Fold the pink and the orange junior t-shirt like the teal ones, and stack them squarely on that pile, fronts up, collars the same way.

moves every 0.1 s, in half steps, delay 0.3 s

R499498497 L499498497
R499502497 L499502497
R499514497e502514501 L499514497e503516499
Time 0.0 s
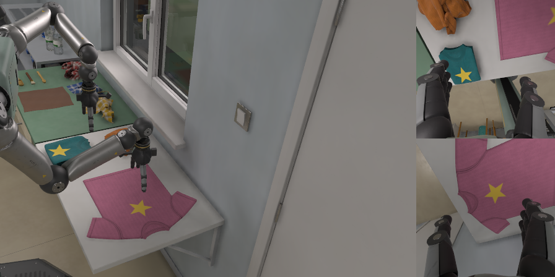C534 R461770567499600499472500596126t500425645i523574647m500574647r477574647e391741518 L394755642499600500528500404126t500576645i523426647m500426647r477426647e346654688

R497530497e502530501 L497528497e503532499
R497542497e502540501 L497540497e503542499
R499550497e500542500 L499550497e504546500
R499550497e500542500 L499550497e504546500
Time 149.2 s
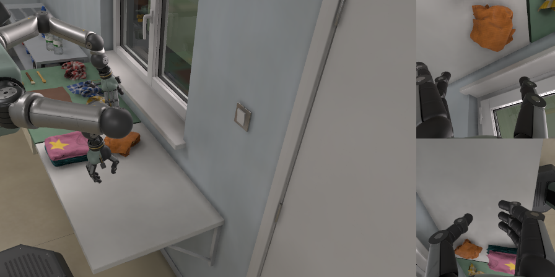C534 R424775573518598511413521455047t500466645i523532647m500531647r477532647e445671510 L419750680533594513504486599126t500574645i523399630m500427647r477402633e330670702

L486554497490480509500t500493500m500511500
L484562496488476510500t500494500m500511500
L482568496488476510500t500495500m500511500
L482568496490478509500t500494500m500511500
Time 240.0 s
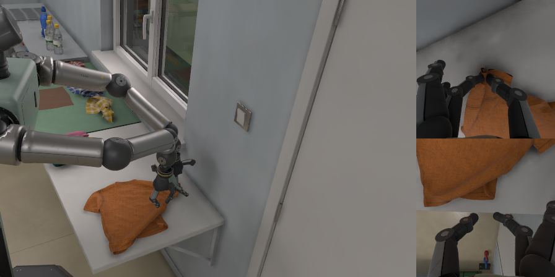C534 R486787552500600501580500560027t500477645i523603629m500522646r477602629e447688494 L498814613515598509509507401000t500509645i523421645m500491646r477423645e427698623

R499498502
hold
R499498497500500500500
hold
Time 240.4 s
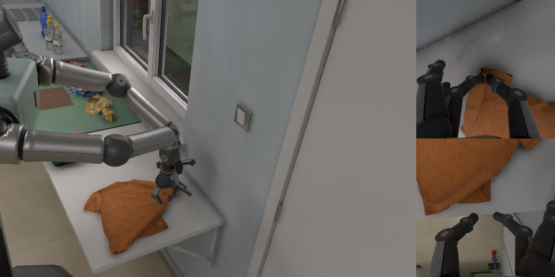C534 R488787555500600501586500551027t500477645i523603629m500522646r477602629e446690499 L498814614515598509509507401000t500509645i523421645m500491646r477423645e427698623

R496498499
hold
hold
L496496499
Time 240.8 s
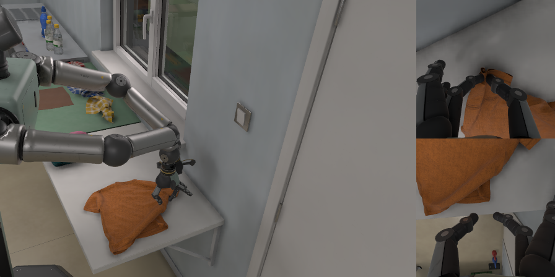C534 R488787555500600501586500551027t500477645i523603629m500522646r477602629e446690500 L498814613515598509509507401000t500509645i523421645m500491646r477423645e427698623

R497500497
R497508497e498506510 Le502508494
R496516499e498516510 Le503510499
R498522499e498526510 Le503510503
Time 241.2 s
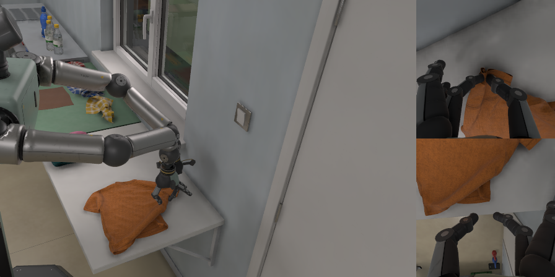C534 R488787555500600501586500551027t500477645i523603629m500522646r477602629e446690500 L498814613515598509509507401000t500509645i523421645m500491646r477423645e427698623

R496530499e499534508 L497494501e502512505
R497534497e497538508 Le502514505
R496536499e497538509 Le503512503
R496534499e498536510 Le503514503
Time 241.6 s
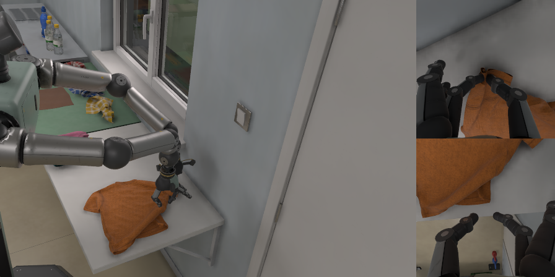C534 R488792555500600500586500551027t500477645i523603629m500522646r477602629e446692500 L498814613515598509509507401000t500509645i523421645m500491646r477423645e427699624

R499532497e499536508 L496498499e503516503
R499528497e500536506 Le502516505
R496522499e500532504 Le501518503
R496514499e500522506 L498498499e503514499
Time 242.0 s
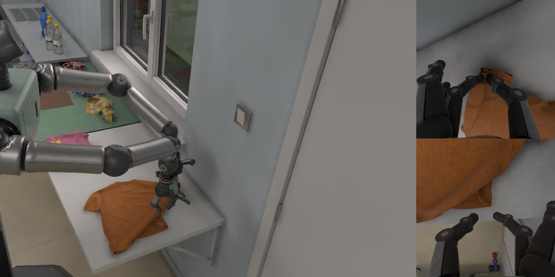C534 R487800555500600500586500551027t500477645i523603629m500522646r477602629e446700500 L498814614515598509509507401000t500509645i523421645m500491646r477423645e427700627

Re499512508 Le505506493
R497502497
hold
hold
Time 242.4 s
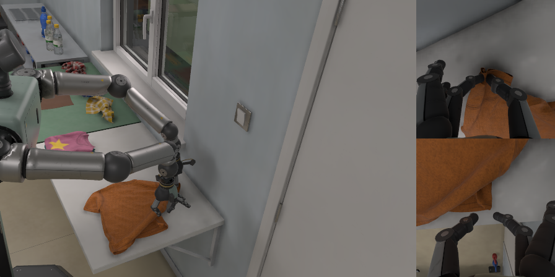C534 R488805555500600500586500551027t500477645i523603629m500522646r477602629e446706500 L498814614515598509509507401000t500509645i523421645m500491646r477423645e427703630

hold
hold
R496506499
R494514498
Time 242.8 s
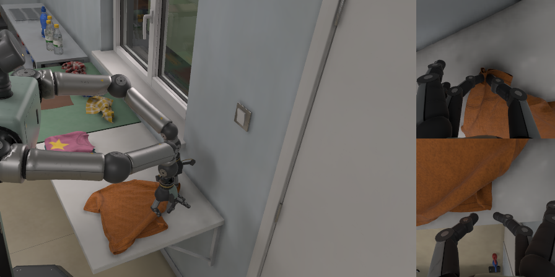C534 R488805555500600501586500551027t500477645i523603629m500522646r477602629e446706500 L498814614515598509509507401000t500509645i523421645m500491646r477423645e427702630

R494524500
R496532500500500500500
R494536500
R492534499497498501500
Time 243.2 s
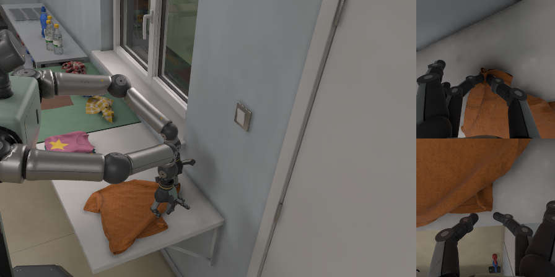C534 R487807555500600500586500551027t500477645i523603629m500522646r477602629e446707500 L498814614515598509509507401000t500509645i523421645m500491646r477423645e427702630

R494526500
R496518500
R497508497
hold
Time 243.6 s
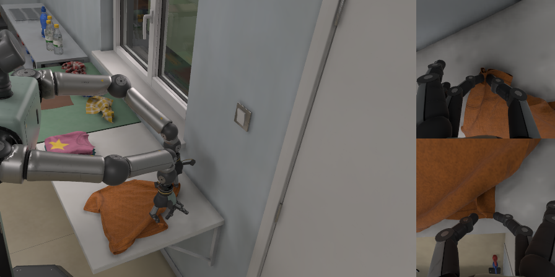C534 R486815556499600499585501552027t500477645i523603629m500522646r477602629e444712503 L498814614515598509509507401000t500509645i523421645m500491646r477423645e427702630

hold
hold
hold
hold
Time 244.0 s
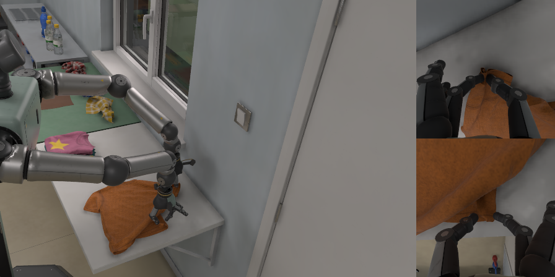C534 R486817556499600499585501552027t500477645i523603629m500522646r477602629e443714505 L498814614515598509509507401000t500509645i523421645m500491646r477423645e427702630

R498498495
hold
hold
hold
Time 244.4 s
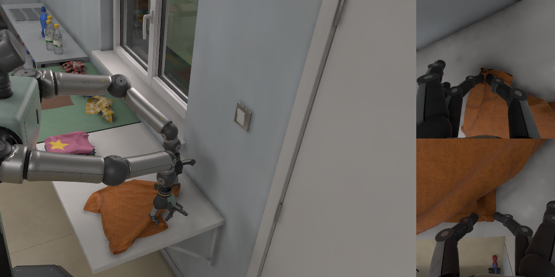C534 R486817556499600499585501552027t500477645i523603629m500522646r477602629e443714505 L498814614515598509509507401000t500509645i523421645m500491646r477423645e427702630

R497504497
R497516497
R496522499
R496522499
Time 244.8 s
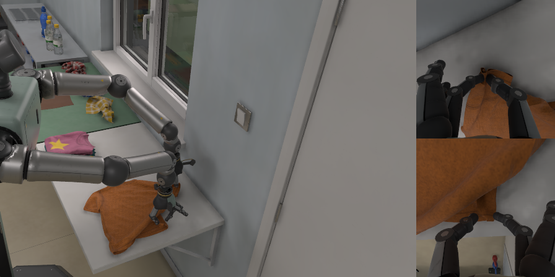C534 R486817555499600499585501552027t500477645i523603629m500522646r477602629e444714504 L498814614515598509509507401000t500509645i523421645m500491646r477423645e427702630

R496516499
R497508497
R497506497
hold
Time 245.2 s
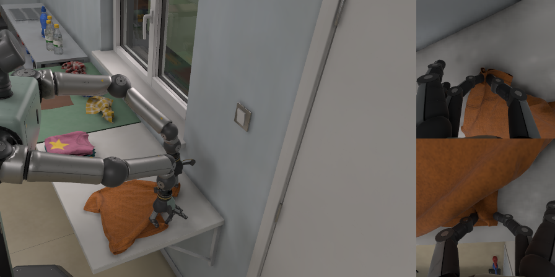C534 R486821555499600499585501552027t500477645i523603629m500522646r477602629e442717506 L498814614515598509509507401000t500509645i523421645m500491646r477423645e427702630

hold
R497504497
hold
R497502497m500499501
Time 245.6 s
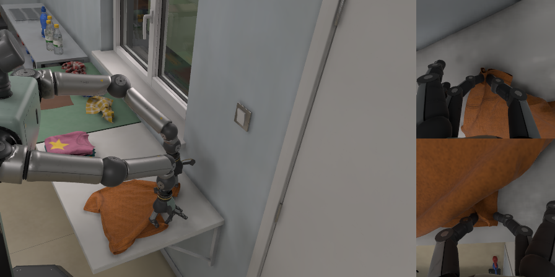C534 R486822555499600499585501552026t500477645i523603629m500521646r477602629e442717507 L498814614515598509509507401000t500509645i523421645m500491646r477423645e427702629

hold
hold
hold
hold
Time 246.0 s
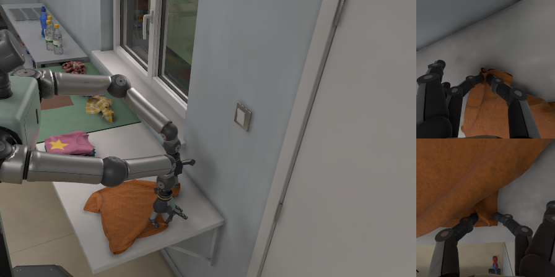C534 R486822555499600499585501552026t500477645i523603629m500521646r477602629e442717507 L498814614515598509509507401000t500509645i523421645m500491646r477423645e427703629

Rt500504500m500496500
Rt500505500m500495500
Rt500505500m500495500
Rt500505500m500495500
